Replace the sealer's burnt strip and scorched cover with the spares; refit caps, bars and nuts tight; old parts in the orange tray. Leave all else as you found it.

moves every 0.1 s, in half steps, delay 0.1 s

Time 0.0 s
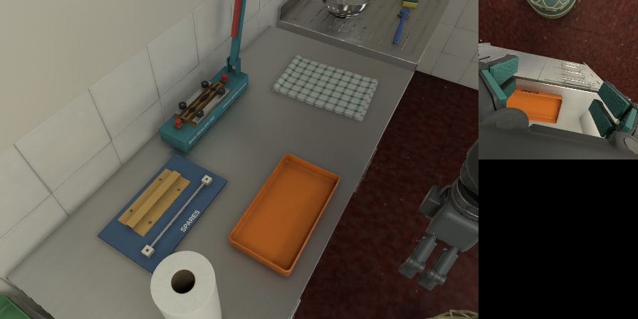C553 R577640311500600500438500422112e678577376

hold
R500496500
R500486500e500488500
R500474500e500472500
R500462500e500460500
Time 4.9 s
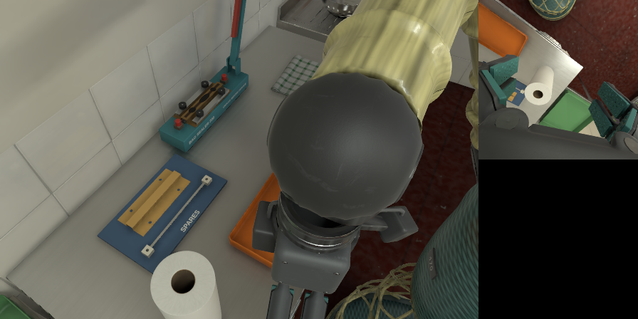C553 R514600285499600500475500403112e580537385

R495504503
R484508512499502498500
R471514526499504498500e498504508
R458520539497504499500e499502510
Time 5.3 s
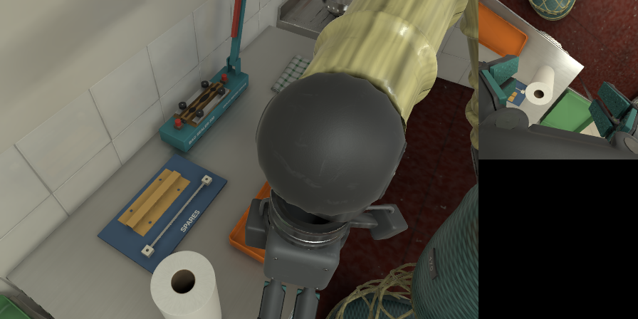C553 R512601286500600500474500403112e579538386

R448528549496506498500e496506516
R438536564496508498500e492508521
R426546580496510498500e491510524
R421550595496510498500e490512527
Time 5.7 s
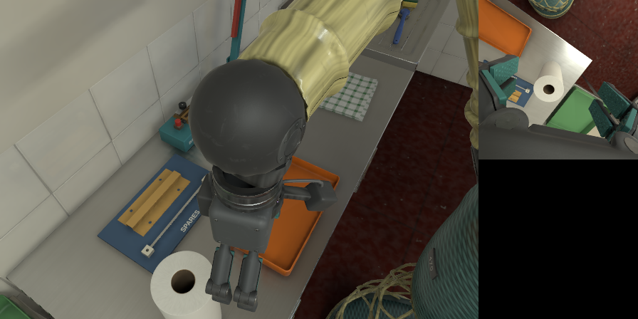C553 R500608298502600497469498405112e578539389

R417558608496512498500e489514529
R417564623497514499500e490514531
R418568638496514500500e492514535
R423572654497514499500e493516536
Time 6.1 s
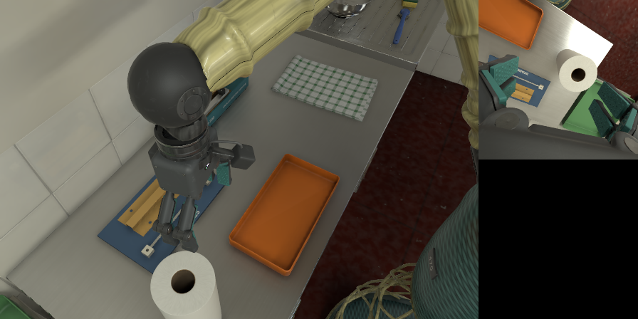C553 R479623327504600493459495409112e575543397

R431576663498516501500e492518535
R440582671501516502500e493518536
R451580677502516503500e493516536
R463578682502516503500e495516535
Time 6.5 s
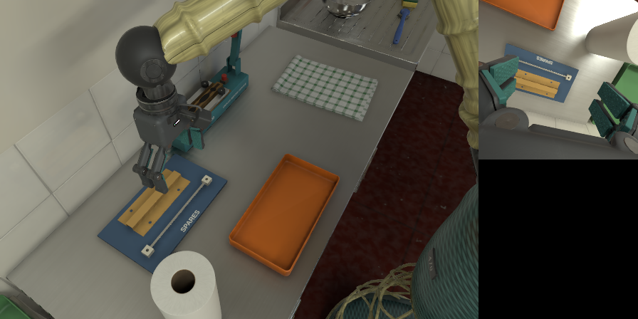C553 R467638359503600491450494413112e573547404

R476578685504514502500e497518534
R488576681505514501500e498518532
R500570674508514502500e498516529
R509562662508512502500e499512526
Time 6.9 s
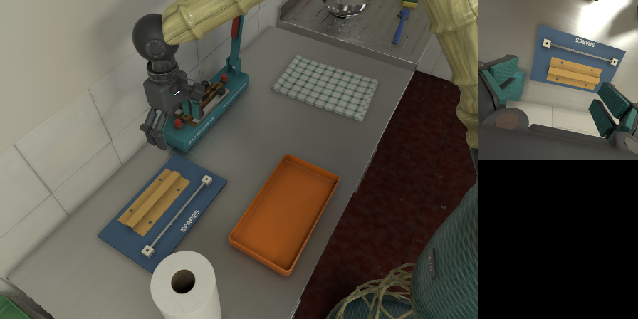C553 R462654398501600492441494419112e572551412

R516556650508510502500e498512524
R520550634507510500500e500512521
R523542619507508500500e500510516
R523532598507506500500e500506512
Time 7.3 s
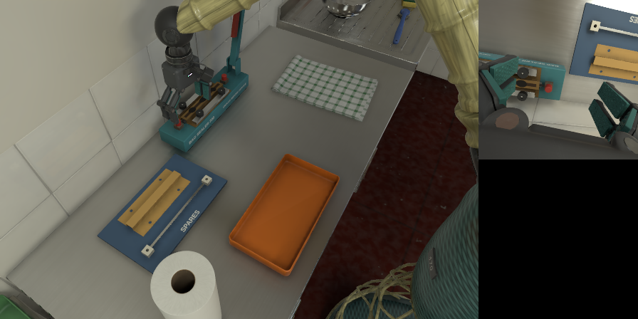C553 R466668433500600496435497424112e571555420

R521524576507506500500e501504509
R515518554e500504504
R510510533504502500500e498502501
R505504513
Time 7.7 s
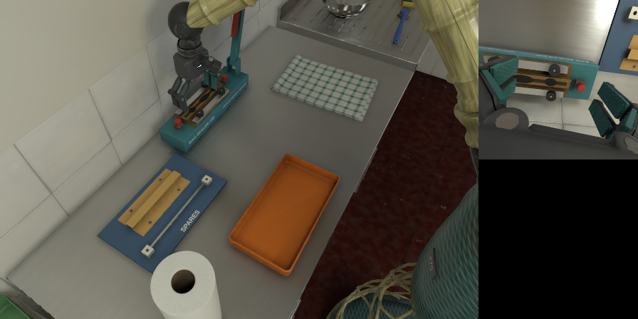C553 R469672445500600499433499426112e571556422

hold
hold
hold
R503504512500518500500
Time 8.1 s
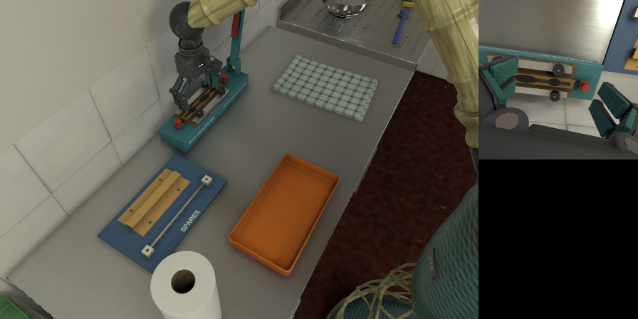C553 R470672446500600500432500426112e571556422

R504510527500540500500
R508514537500566500500
R508516542500586500500
R509514543502594499500
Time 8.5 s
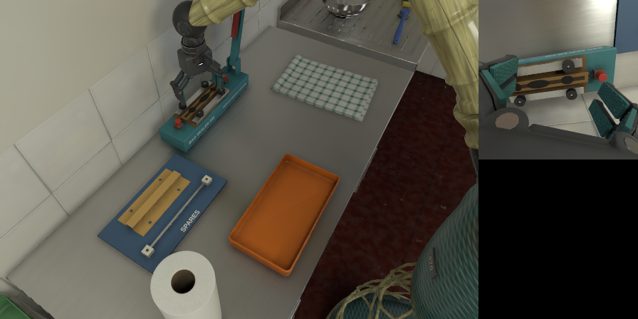C553 R471675452500600499410500456112e569557419

R510514545502596499500
R510514545503596501500e471510471
R509516543503592501500
R507512540500572500500
